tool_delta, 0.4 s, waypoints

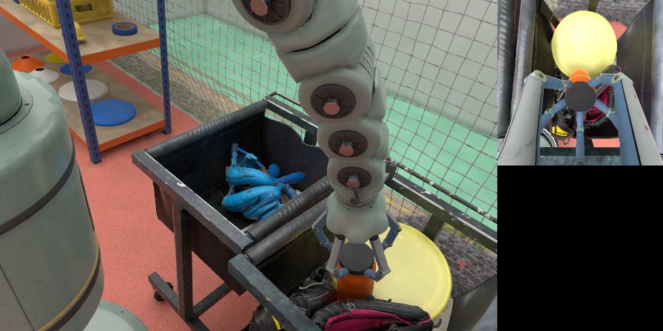R 237 539 438, 28 94 19, -11 23 -97, 52, tips 0 -34 190, 32 -10 191, 19 26 190, -18 25 191, -31 -10 190. Camera 1190, 5 62 79, 100 -8 0

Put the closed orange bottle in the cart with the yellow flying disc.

R495506501500500500504t500498500i502500500m501501500r499501500l498500501
